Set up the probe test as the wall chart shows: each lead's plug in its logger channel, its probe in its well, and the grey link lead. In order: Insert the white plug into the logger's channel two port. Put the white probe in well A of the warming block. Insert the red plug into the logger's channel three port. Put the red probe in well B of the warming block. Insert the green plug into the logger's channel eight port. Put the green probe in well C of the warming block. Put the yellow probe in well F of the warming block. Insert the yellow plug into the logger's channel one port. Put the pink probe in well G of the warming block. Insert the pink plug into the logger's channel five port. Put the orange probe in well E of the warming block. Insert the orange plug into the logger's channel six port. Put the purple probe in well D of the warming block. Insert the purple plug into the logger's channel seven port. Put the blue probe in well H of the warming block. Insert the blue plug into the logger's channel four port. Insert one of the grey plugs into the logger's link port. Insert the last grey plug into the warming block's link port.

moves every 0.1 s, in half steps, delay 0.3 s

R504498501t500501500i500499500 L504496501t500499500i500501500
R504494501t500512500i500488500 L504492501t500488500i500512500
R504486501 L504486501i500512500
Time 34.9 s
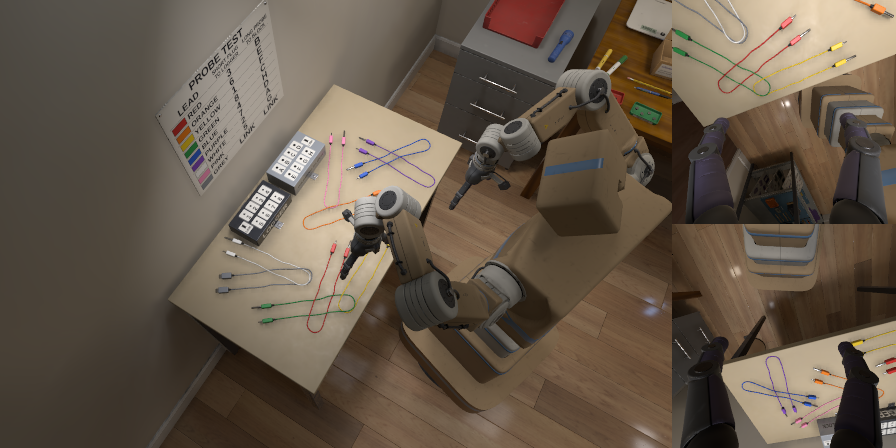C564 R593801421500600500423500436126t500426646i500574647e644724444 L517788365500600500577500564126t500575646i500426647e542717315

R504482499t500510499i500490499e508486487 L502484498t500490500i500511500e515488508
R502484498t500507499i500490499e510486485 L502484498t500493500i500511500e519484508
R502490498t500506500i500489500e505492489 L504488499t500494500i500511500
Rt500505500i500488500 Lt500495500i500511500
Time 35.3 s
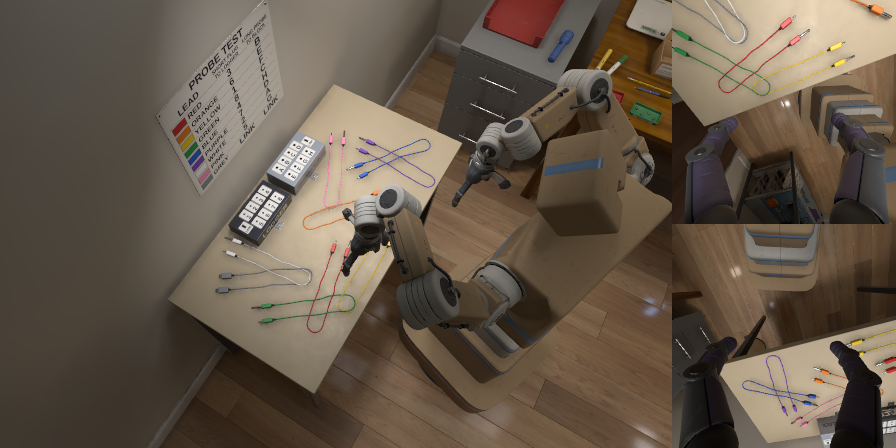C564 R593800421500600500423500436109t500437646i500562647e644724444 L517786365500600500577500564109t500563646i500437647e542717316

Rt500506500i500488500 L502496500t500494500i500511500
Rt500507500i500488500 Lt500493500i500511500
Rt500508500i500488500 Lt500492500i500511500
Rt500508500i500488500 Lt500492500i500511500
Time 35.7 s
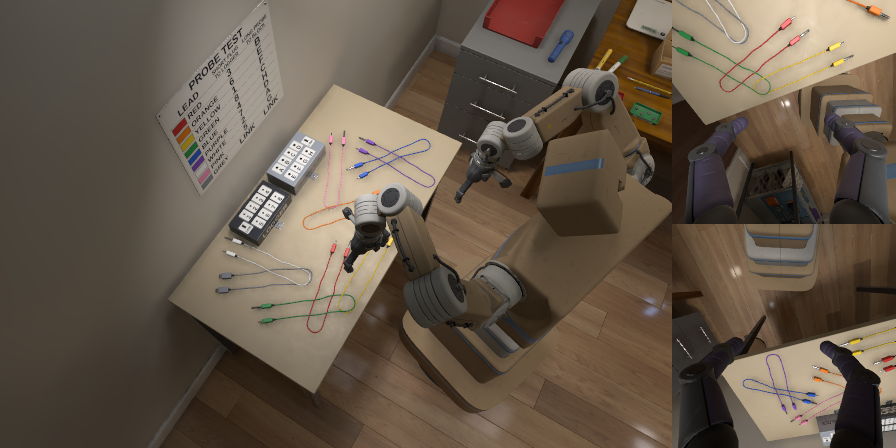C564 R593798421500600500423500436088t500445646i500549647e646721441 L517785365500600500577500564089t500556647i500450647e545715316

R504496501t500508500i500488500 Lt500492500i500512500
R506496501t500508500i500488500 L506494499t500492500i500512500
R508496501t500509500i500488500 Lt500493500i500513500
R506496499t500512500i500495500 Lt500489500i500511500
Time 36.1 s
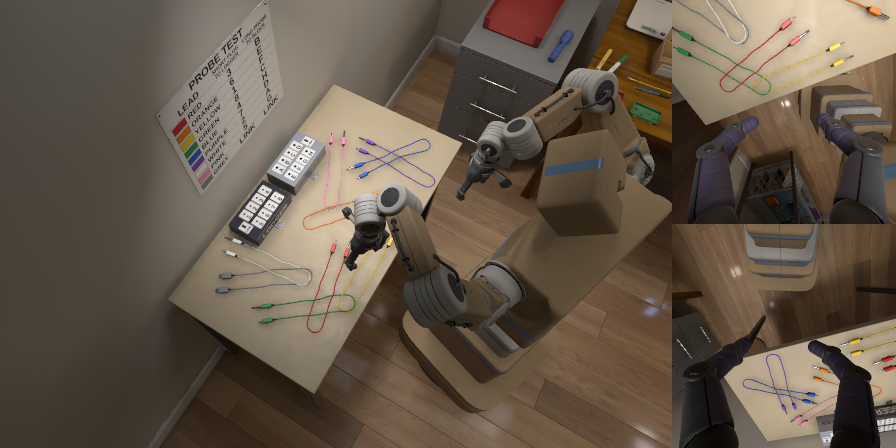C564 R593798421500600500423500436064t500455646i500535647e646721441 L517785365500600500577500564065t500546647i500464647e545715316

Rt500512500i500495500 Lt500488500i500506500
Rt500512500i500496500 Lt500487499i500504499
Rt500502500i500498500 Lt500497499i500503499
R504496501t500507498i500487496 L504494501t500493498i500513496
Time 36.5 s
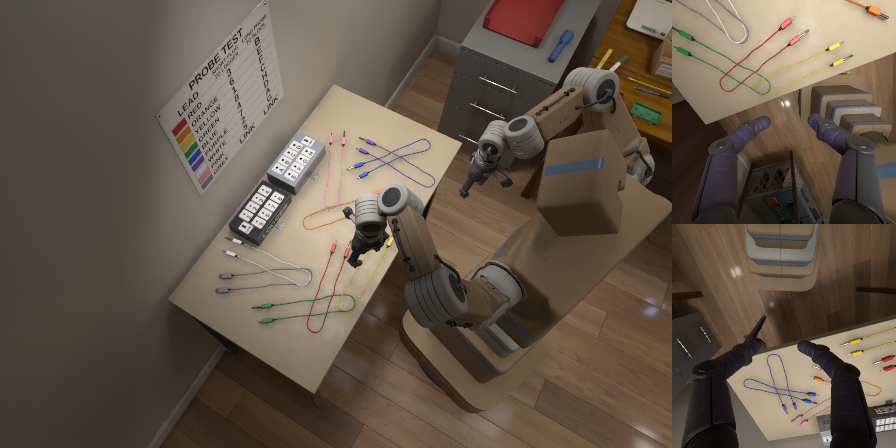C564 R593798421500600500423500436040t500467646i500524647e646721442 L517784365500600500577500564040t500534647i500478647e546714316

R504486501t500505500i500499500e489500507 L504484499t500495500i500500501e506482503
R504468499t500510498i500488496e480494512 L504468499t500496501i500497501e506466501
R502454498t500499501i500505502e479484509 L504452501t500498501e504456502
R502446498t500499501e484476502 L504444501e503452506
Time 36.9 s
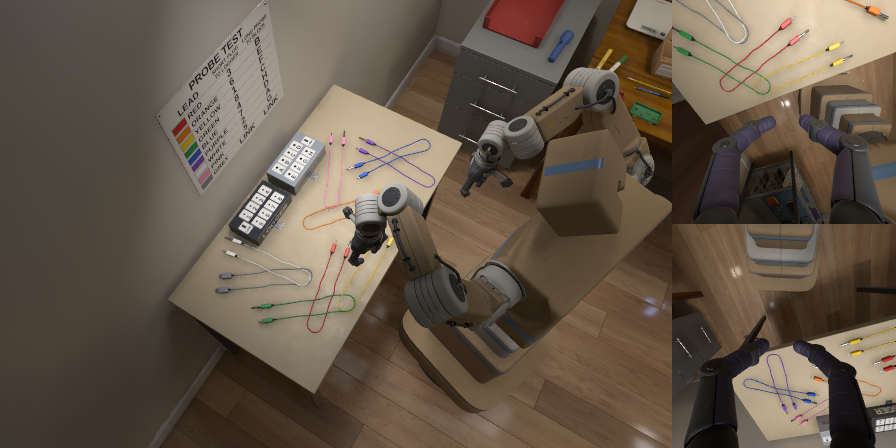C564 R593798421500600500423500436023t500477645i500516645e646721442 L517784365500600500577500564022t500524645i500485645e546714316

R504446501i500507502e488470498 L502444498e503454506
R504454501e494466497 L502452498e499458504
R504460499e497462496 L504458501e496460503
R502470498e496466501 L504468502e488464500
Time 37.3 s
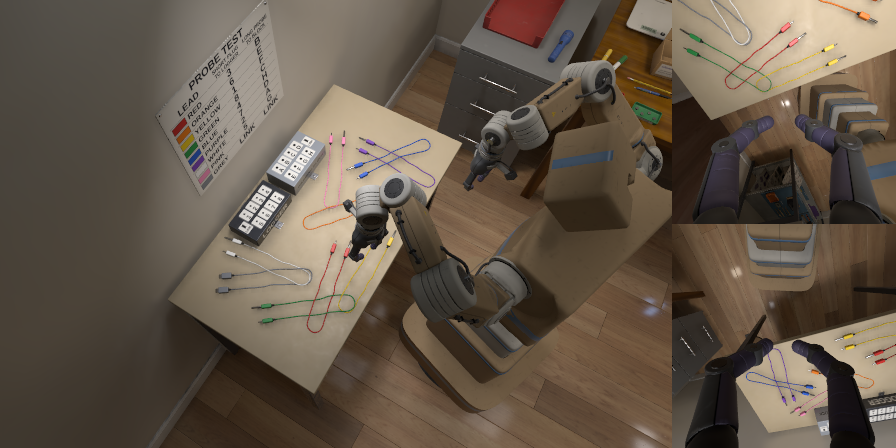C564 R593788421500600500423500436022t500479646i500518646e643717444 L517774365500600500577500564024t500521646i500480647e548705317

R502484500
hold
hold
hold
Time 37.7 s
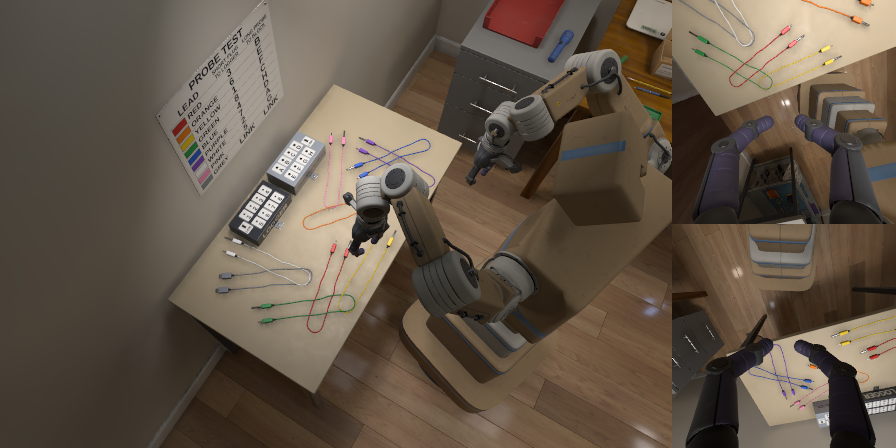C564 R593780421500600500423500436024t500479646i500520647e642710444 L517767365500600500577500564024t500521646i500480647e547697317

hold
R511502511500500502500e510496513 L493504495
R519506529501498504500e523492529 L477514491504500502500
R526512546503496510500e542486550 L459526487513496510500
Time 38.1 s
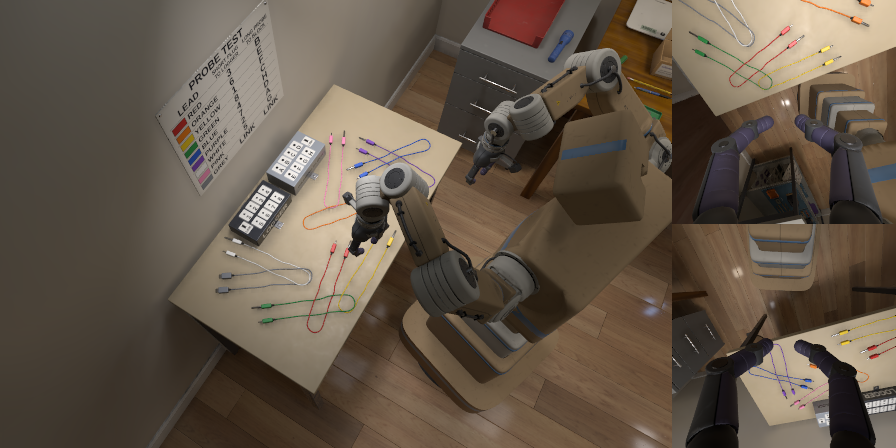C564 R593780421500600500423500436024t500479646i500520647e642709444 L517767365500600500577500564024t500521646i500480647e547696317

R532514552504492515500e557484558 L450534482522494515500
R534514551504492517500e561486556 L450536480526494517500
R531512544504492517500e552496549 L456532482524494517500
R522508533502494512500 L469520490517494512500
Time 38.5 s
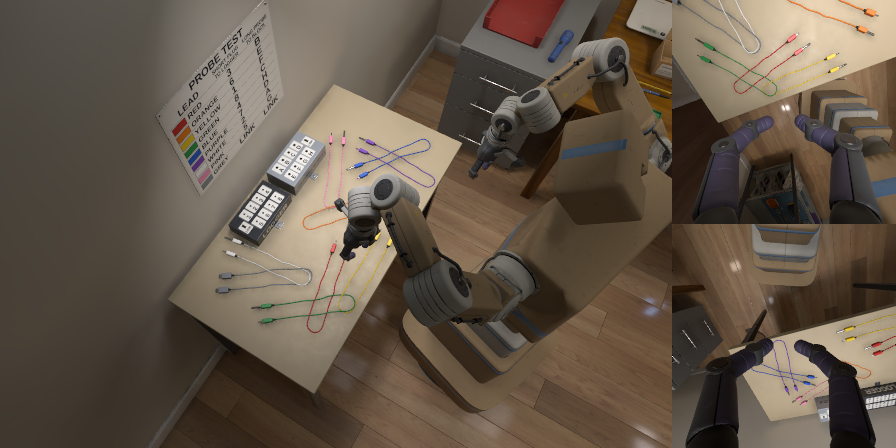C564 R597783428495600501425497434024t500479646i500520647e647708450 L510771363497600506576499565024t500521646i500480647e544699313

R515504524503496506500 L483512494509496507500
R509500511502498502500 L494504497503498504500
hold
R504498499
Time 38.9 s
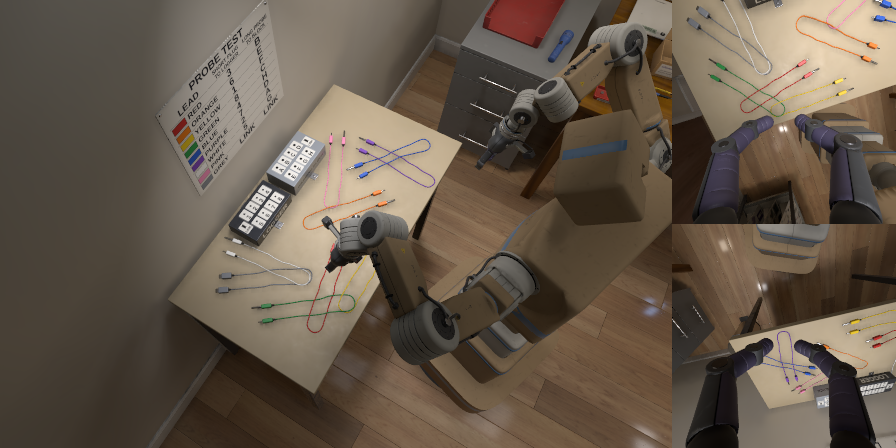C564 R601785436485599503429491430024t500479646i500520647e659706461 L501778361487597520573495568024t500521646i500480647e538710299

hold
B500500499
B503502489
B508506472
B513510455
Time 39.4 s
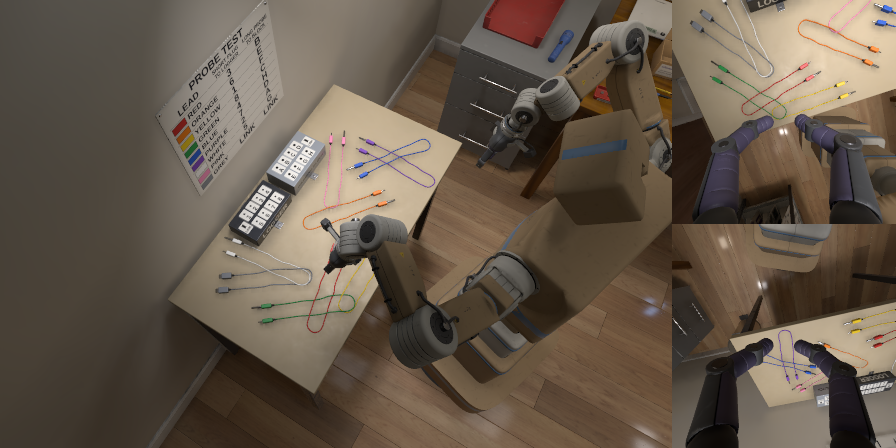C564 R602786437484599504429492430024t500479646i500520647e660706462 L501778360486597521573496568024t500521646i500480647e538711298

B516512445
B516511447
B513509456
B508506473
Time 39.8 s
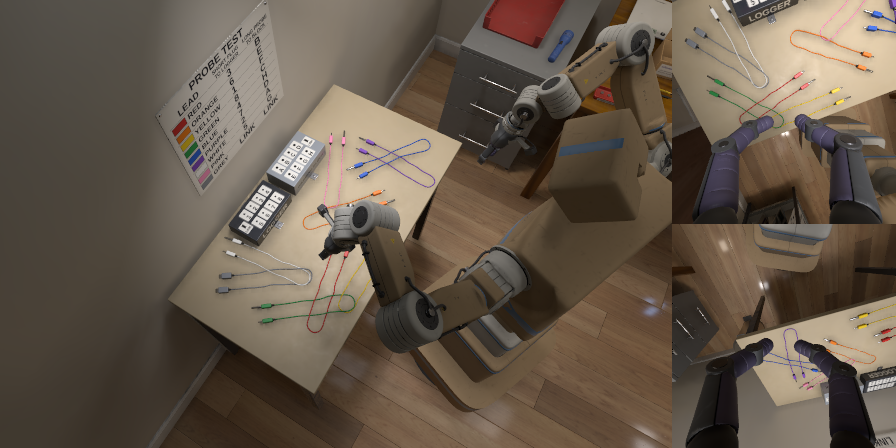C564 R603786441485599505424492435024t500479646i500520647e663707461 L497778372487597522578496562024t500521646i500480647e529711307

hold
L504496497502500500500
hold
hold
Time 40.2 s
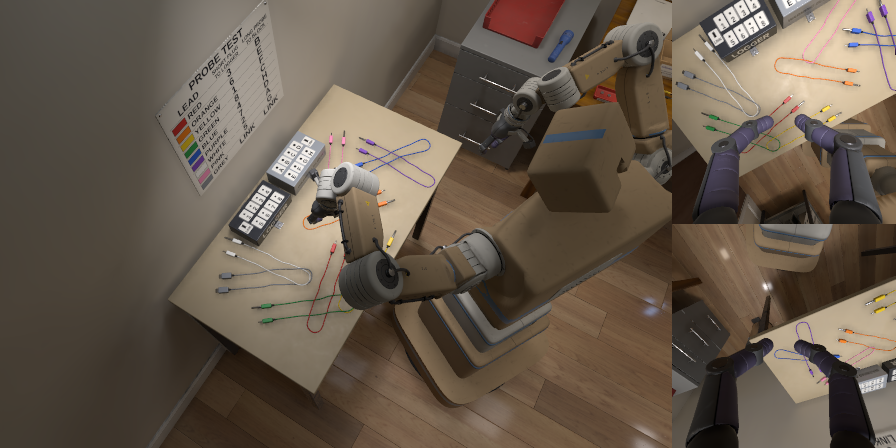C564 R606786447486599507417492445024t500479646i500520647e668706460 L492778392490597523585496552024t500521646i500480647e516711323

hold
hold
hold
R515502512503498504500 L488508497507496505500e498510488
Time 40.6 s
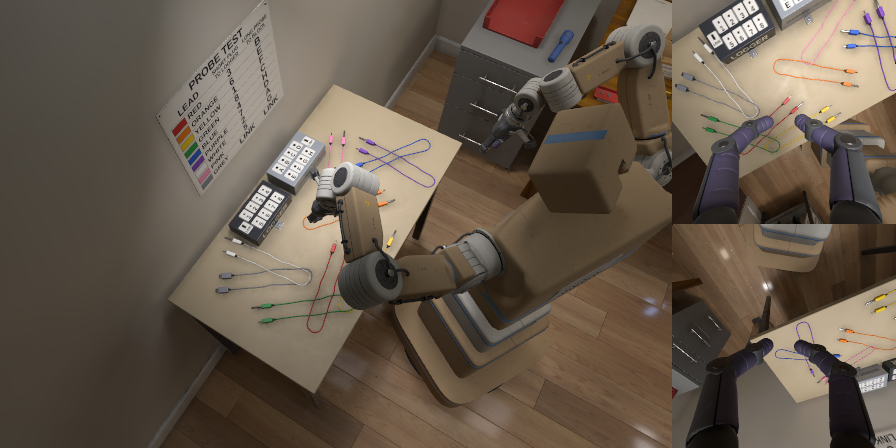C564 R606786447486599507417492445024t500479646i500520647e668706459 L492778392490597524585496552024t500521646i500480647e516711323

R528510532507496511500 L469520494515492508500e492526469
R549520557512494518500 L445536491525488513500e480558451
R565526575518492520500 L429548491530482518500
R572530582522492521500 L433550491526482517500
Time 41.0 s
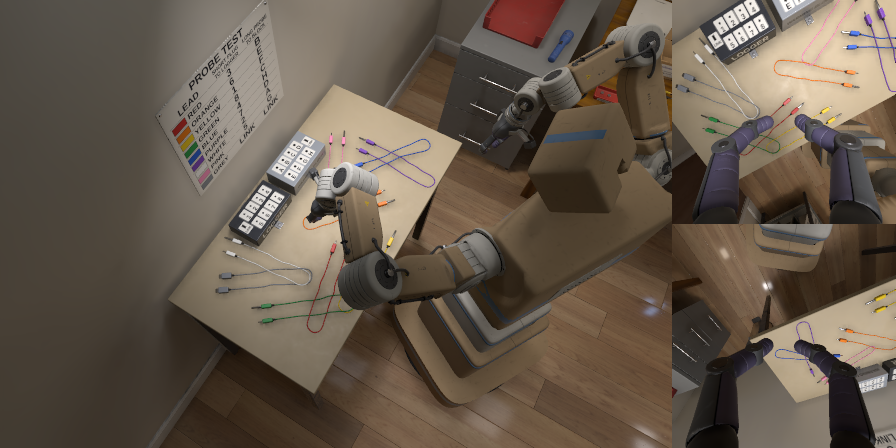C564 R607786448485599508417491445024t500479646i500520647e669707460 L490779392489596525585496553024t500521646i500480647e516712322

R574530584524494519500 L444542495520484515500
R576532586524496517500 L450538496516484514500
R574530584524496515500e602554521 L452536496514482514500
R572530584525498513500e601560513 L444542495512480514500
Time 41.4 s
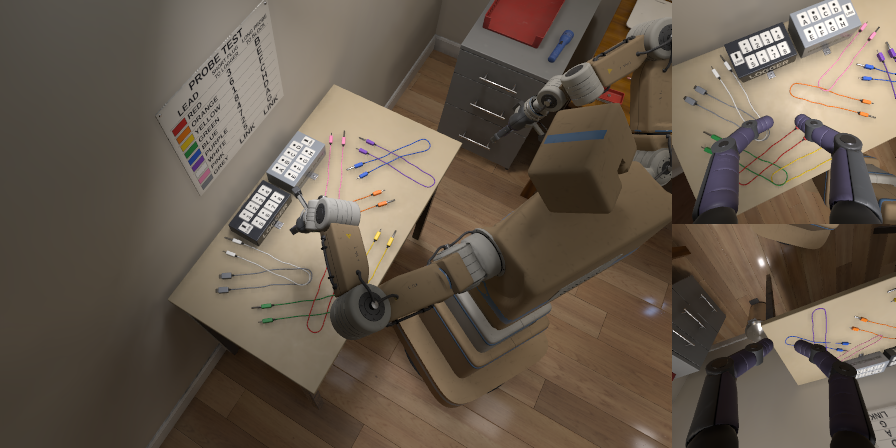C564 R618791462471594518422487439024t500479646i500520647e687712470 L477789391477588541579493561024t500521646i500480647e511727311

R572530586527502511500e598572506 L431550491514476514500
R570532585527506509500e593576498 L418560492514472516500
R570532583527506507500e586578487 L412568493510468515500
R561526572524508503500e573564483 L410568493506468515500
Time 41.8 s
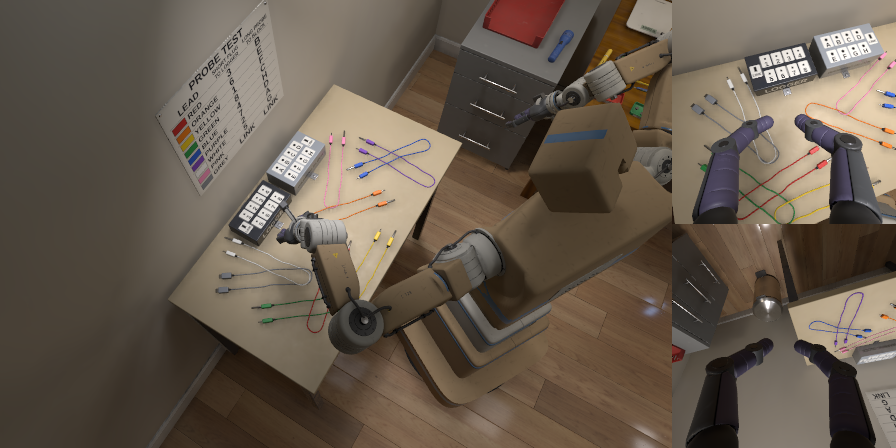C564 R633798481459585532425489435024t500479646i500520647e711724475 L465797391464581546572492569024t500521646i500480647e509737308

R553522561520508503500e557550479 L408572492502468514500
R535514541512506502500e538532483 L410574493498468514500
R523506523 L414576493495470509500
R511500509 L430570493493478507500
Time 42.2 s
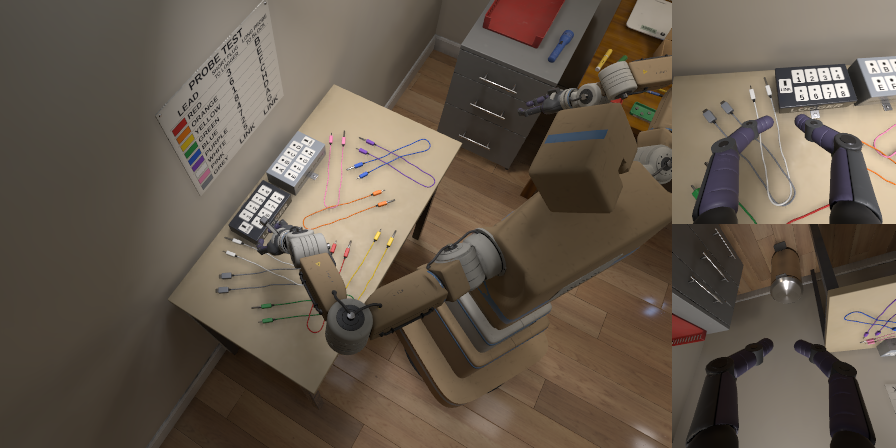C564 R647805499456576548423496436024t500479646i500520647e729740472 L446811390448574543557492582024t500521646i500480647e505746311

R504498502 L446562495493484505500
L468542496
L484526496498496504500
L497512496
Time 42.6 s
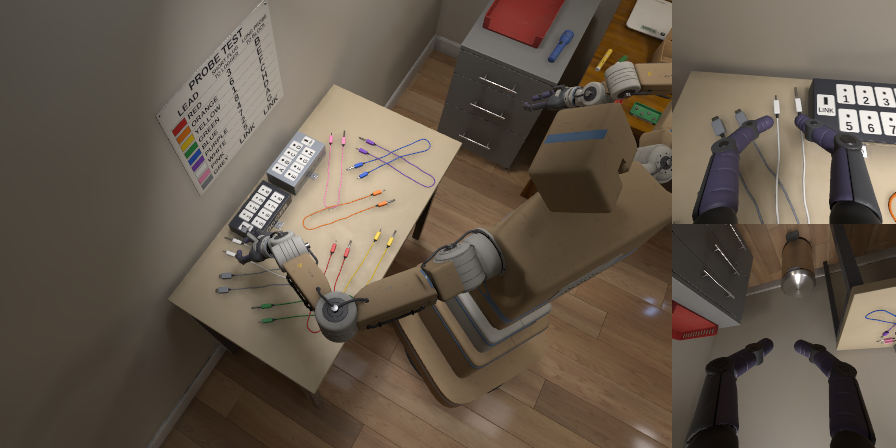C564 R652807505457573553422499438024t500479646i500520647e735745469 L428827389437571530540498591024t500521646i500480647e499763320

hold
hold
hold
hold
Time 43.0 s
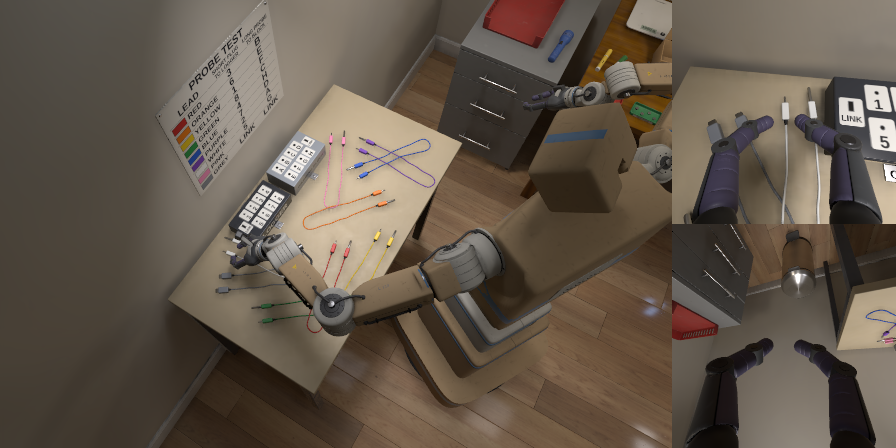C564 R652807505457573553421499438024t500479646i500520647e735745469 L423834388434571526537500593024t500521646i500480647e499769324

hold
R500498498 L500494500
hold
L502496500
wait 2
L496506503
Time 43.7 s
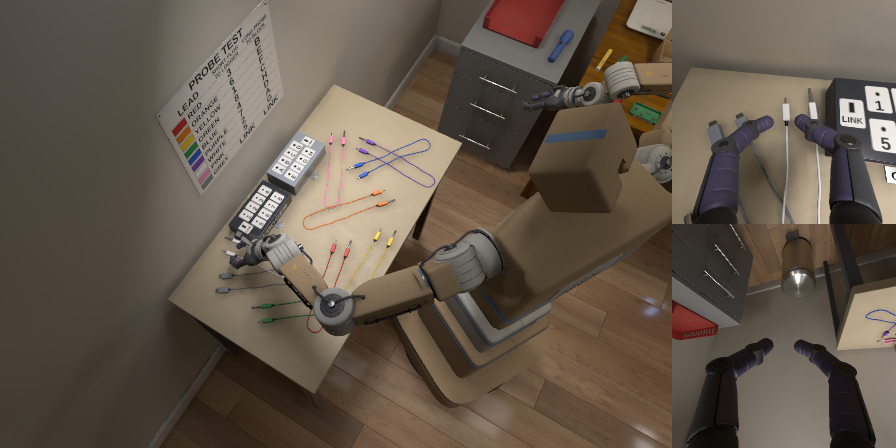C564 R652807505457573553421499438024t500479646i500520647e735744470 L423834388434571526537501593024t500521646i500480647e499769324

L489516507
L481524510
L478524511
L485526508
L494520503
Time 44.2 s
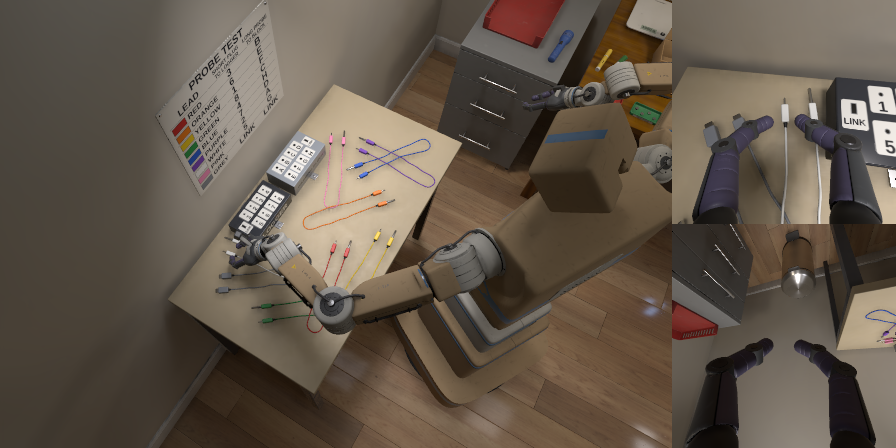C564 R652807505457573553421499438024t500479646i500520647e735744470 L422836389434571526537501593024t500521646i500480647e499771326

L498516500
L502508498
L502502498
L502498498
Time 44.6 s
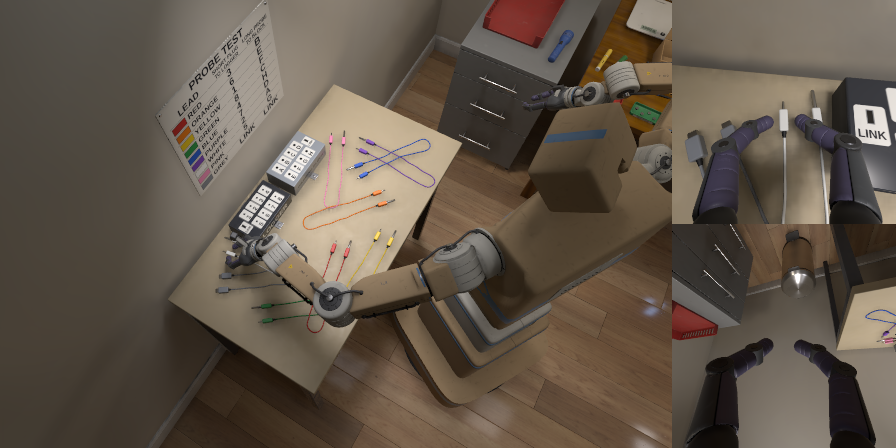C564 R652807505457573553421499438024t500479646i500520647e735744470 L418842391434571526537500593024t500521646i500480647e499776331

hold
hold
hold
L502498500
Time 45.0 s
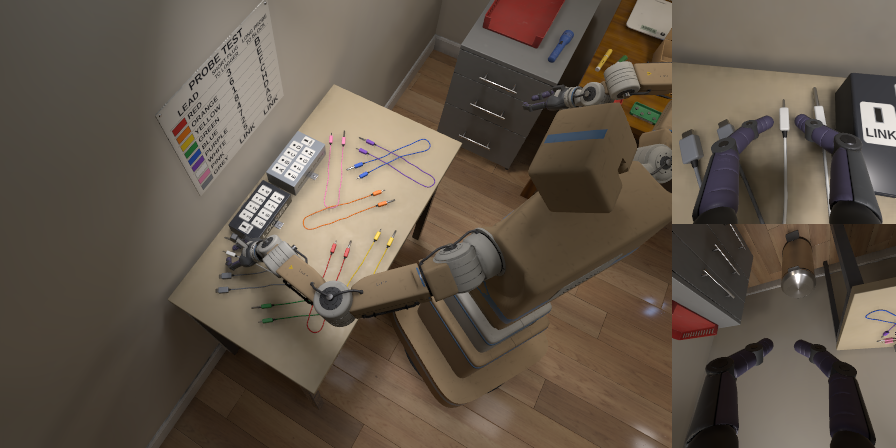C564 R652807505457573553421499438024t500479646i500520647e735744469 L418844391434571526537501593024t500521646i500480647e499777331

L502500500
L502502498
L504502499
L504502499
L502502498
L502496500
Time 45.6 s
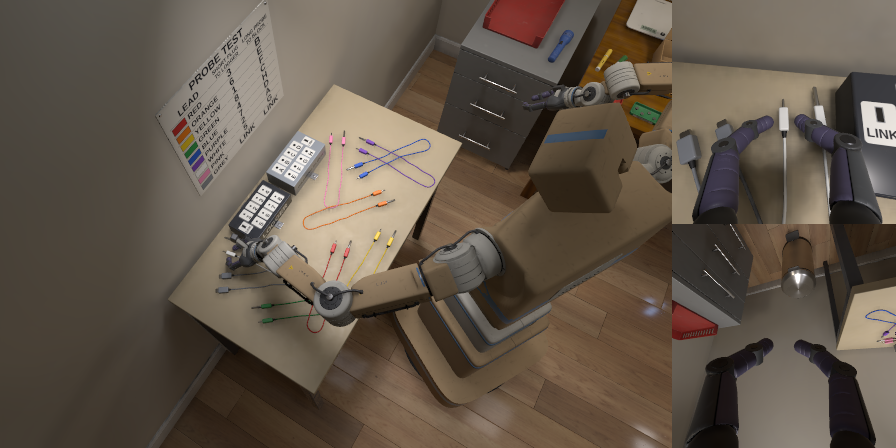C564 R652807505457573553421499438024t500479646i500520647e735744470 L418845391434571526537500593024t500520646i500480647e499778332

hold
hold
hold
hold
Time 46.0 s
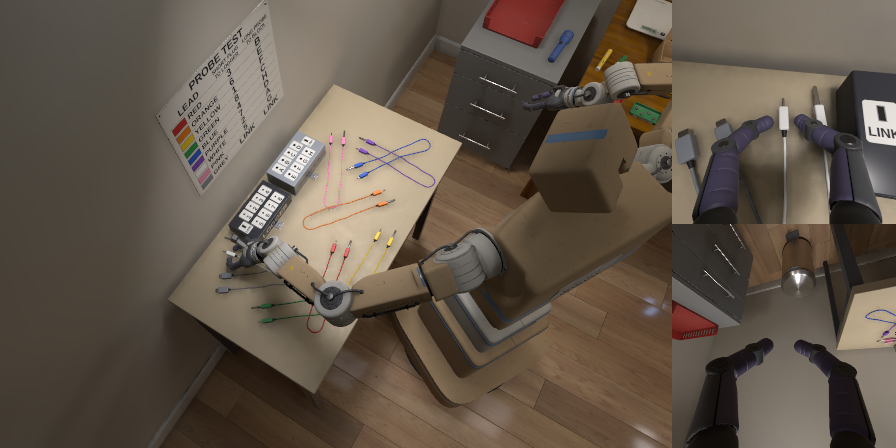C564 R652807505457573553421499438024t500479646i500520647e735744470 L418845391434571526537500593024t500520646i500480647e499778332

Lt500501500
hold
L504498501502498500500
L504500501
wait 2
Lt500496500i500505500
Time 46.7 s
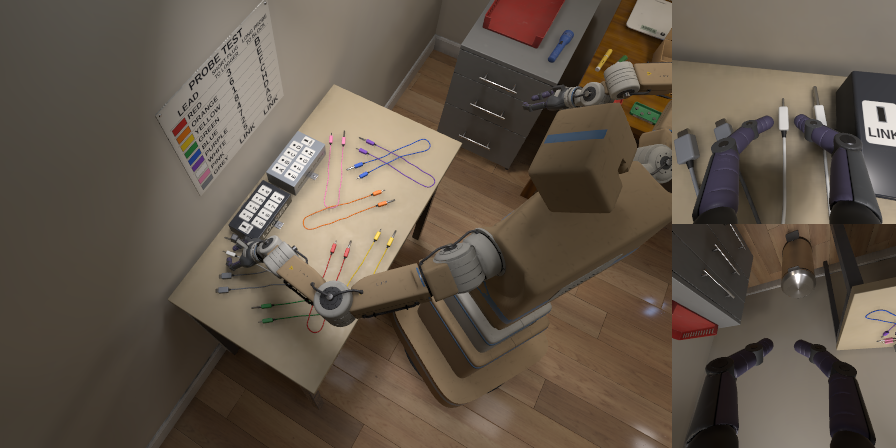C564 R652807505457573553421499438024t500479646i500520647e735744470 L418845391434570526536500593023t500520646i500480647e499778332

hold
Lt500495500
Lt500495500i500505500
Lt500495500i500505500
Lt500495500i500505500
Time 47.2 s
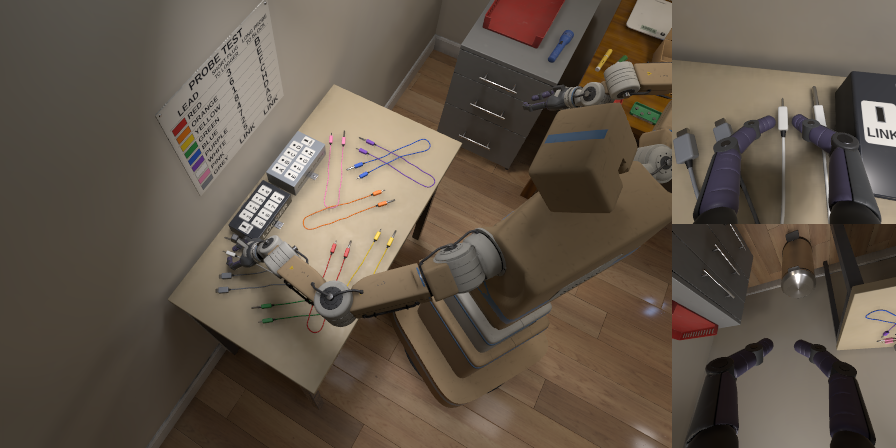C564 R652807505457573553421499438024t500479646i500520647e735744470 L418845391434570526536500593017t500517646i500483647e499778332

Lt500495500i500505500
Lt500494497i500510496
Lt500485492i500524488
Lt500477486i500535478
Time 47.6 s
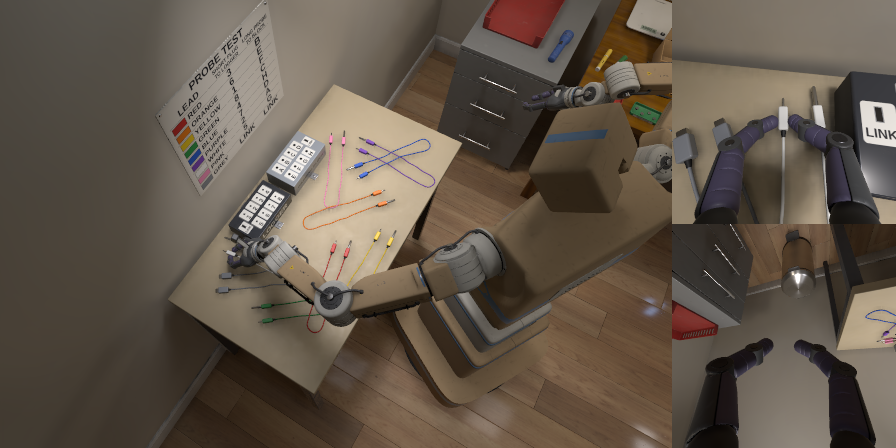C564 R652807505457573553421499438024t500479646i500520647e735744470 L418845392434570526536499593009t500512646i500486647e499778332

Lt500477487i500535478
L502498498t500477487i500535478
hold
hold
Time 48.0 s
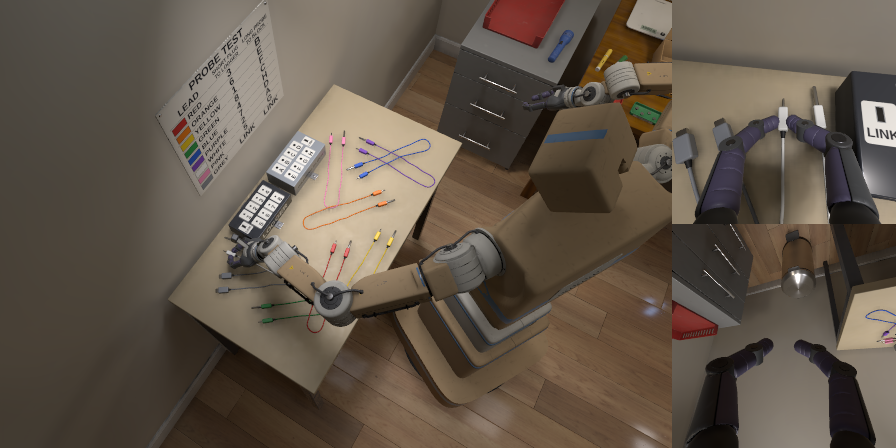C564 R652807505457573553421499438024t500479646i500520647e735744470 L418845391434570526536500593005t500510645i500488646e499778332

L502478498
L504458502504496499500
L507434511517484494500
L512428520532470486500t500483491i500528484
L511432526547458480500t500487494i500523489
L512446530556448475500t500484492i500526486
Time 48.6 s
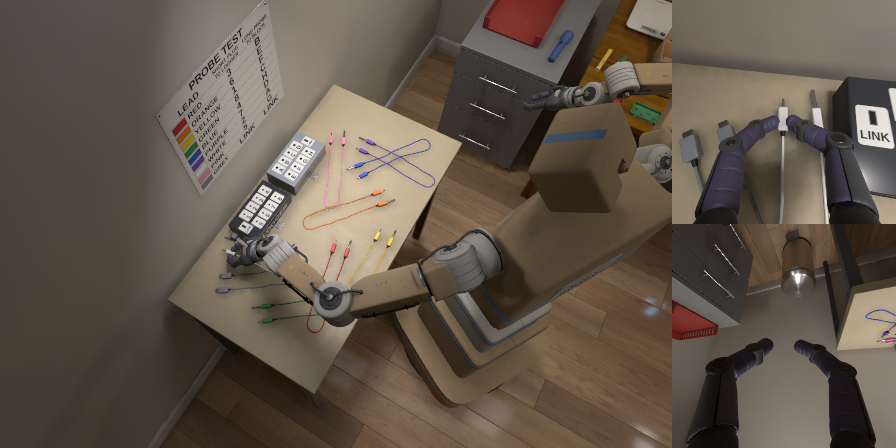C564 R652807505457573553421499438024t500479646i500520647e735744470 L418841392434570526535498594005t500510645i500488646e499776331

L514458530558446471500t500482491i500529484
L512462530558446469500t500479489i500532481
L514466530558444469500t500477487i500535478
L514468532558444469500
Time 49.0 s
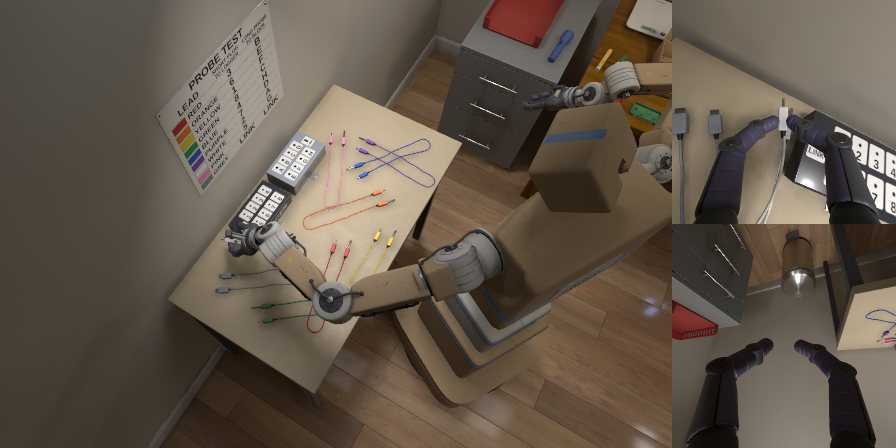C564 R652807505457573553421499438024t500479646i500520647e735744470 L420829397436571529505466594006t500510645i500488646e498774331

L514472532557444467500
L514474530555444465500
L514478530553446466500
L514480532555446465500
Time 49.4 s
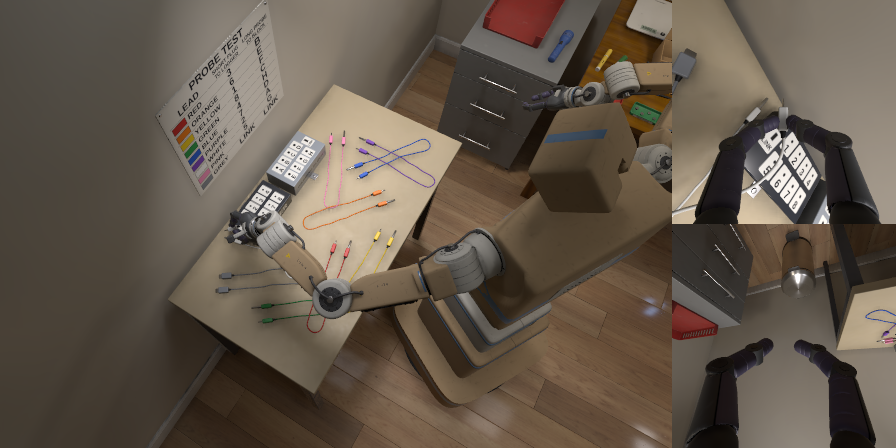C564 R652807505457573553421499438024t500479646i500520647e735744470 L423822404439572534461435565005t500510645i500488646e498776335

L514482532553446464500
L514484532553444462500e507526539
L516488532553444460500
L516492532551446460500
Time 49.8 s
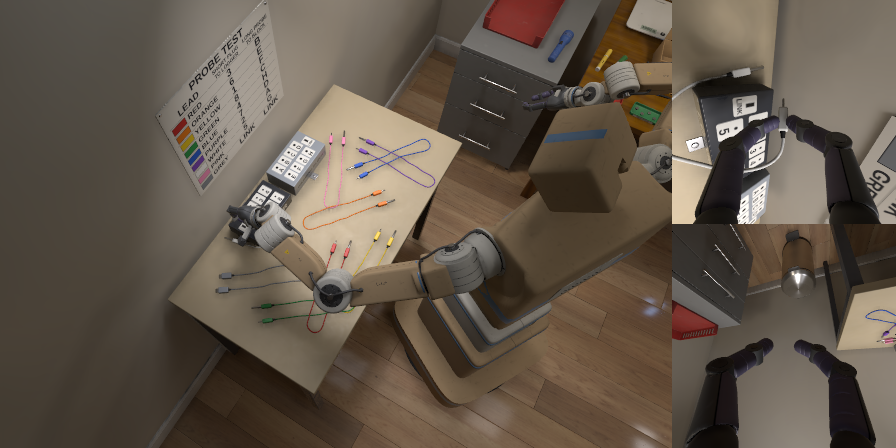C564 R652807505457573553421499438024t500479646i500520647e735744469 L425818411443572539426434515005t500510645i500488646e498779341

L514496534549446460500
L514502534550448458500
L514510530541456465500
L515518528532464472500
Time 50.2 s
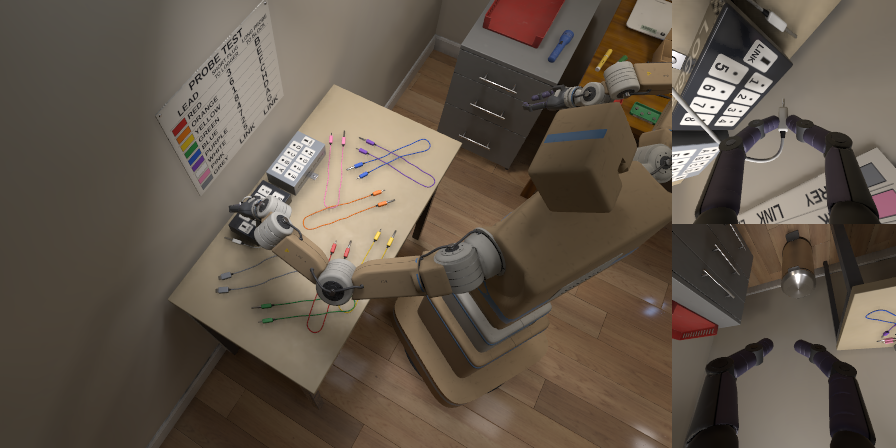C564 R652807505457573553421499438024t500479646i500520647e735744469 L428816418447572545416462462005t500510645i500488646e500784348

L511526522518480484500
L508530513t500482491i500528485
L505524505t500488495i500520491
L504514501t500490496i500517493
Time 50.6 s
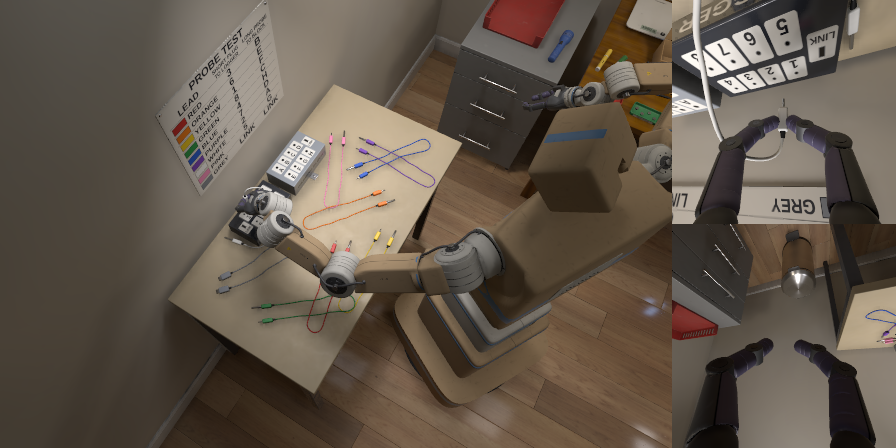C564 R652807505457573553421499438024t500479646i500520647e735744469 L431819425451572550429500430005t500510645i500488646e502789354

L502506500
L502502500
hold
hold
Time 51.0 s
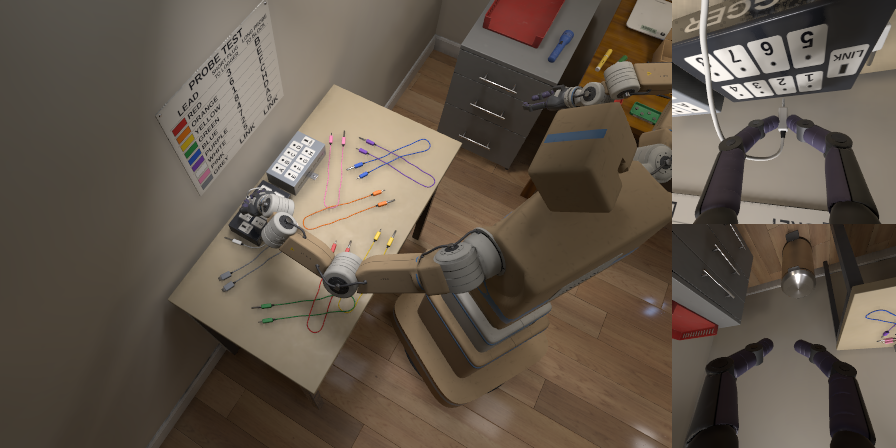C564 R652807505457573553421499438024t500479646i500520647e735744469 L431824427451571550431504428006t500511645i500488646e504791354

hold
hold
hold
L502496496
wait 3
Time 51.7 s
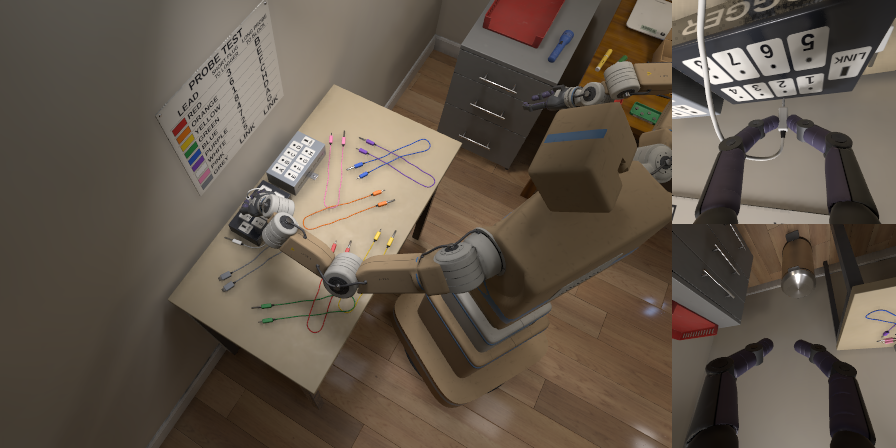C564 R652807505457573553421499438024t500479646i500520647e735744469 L431825427451571550431504428006t500511646i500488647e504792354

hold
L504496499
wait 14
L502500498
L501504496502498500500
L502508496
L502508498
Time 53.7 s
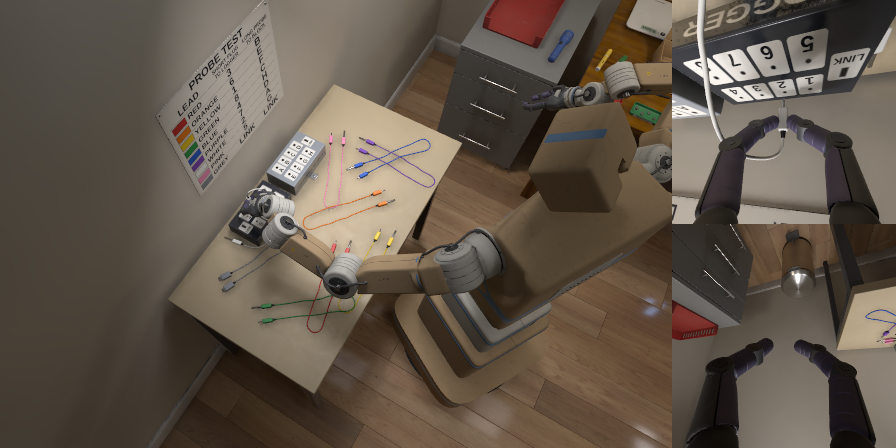C564 R652807505457573553421499438024t500479646i500520647e735744469 L432825427451571550431504428007t500511646i500488647e504792354

L502512498
L502512498
L502506498
hold
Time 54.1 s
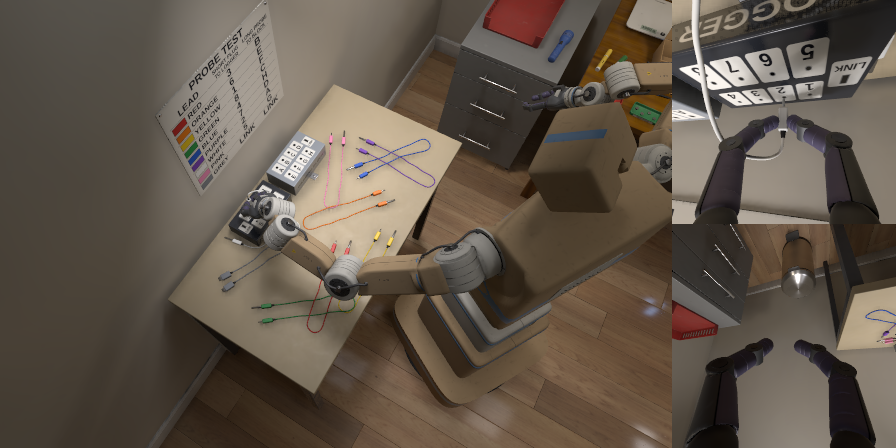C564 R652807505457573553421499438024t500479646i500520647e735744469 L431827427451571550432504427007t500511646i500488647e504793353

Lt500487494i500521490
Lt500484492i500525487
Lt500481490i500530484
L502506500t500479489i500533481
L502512500t500477487i500535478
L502516498
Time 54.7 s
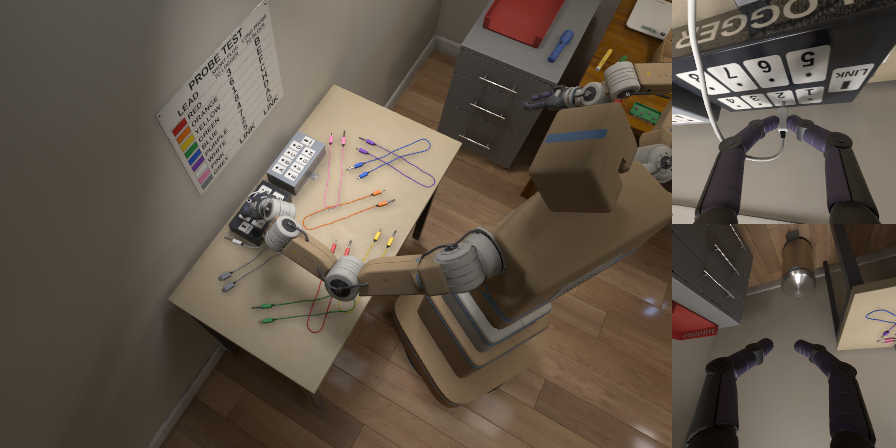C564 R652807505457573553421499438024t500479646i500520647e735744469 L431829427451571550432504427006t500511645i500488646e505794353

L502516498
L502518498
L502522498
L502522498
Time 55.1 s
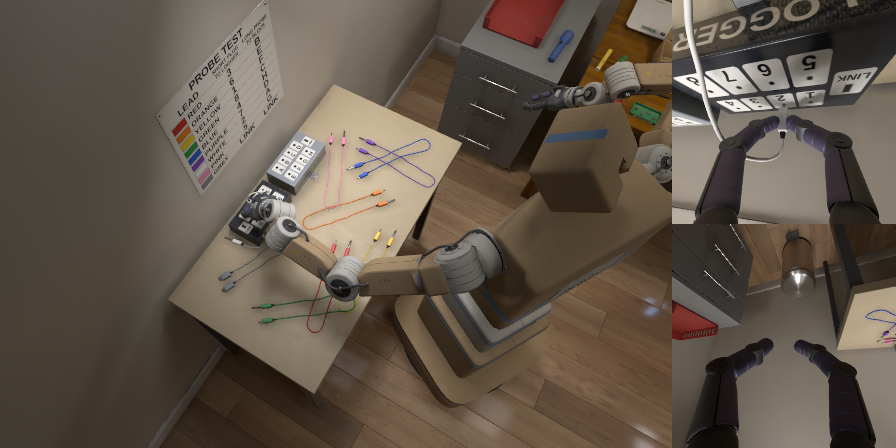C564 R652807505457573553421499438024t500479646i500520647e735744470 L431830427450570551432504427005t500510645i500488646e505794353

hold
hold
L502508498
L500498498
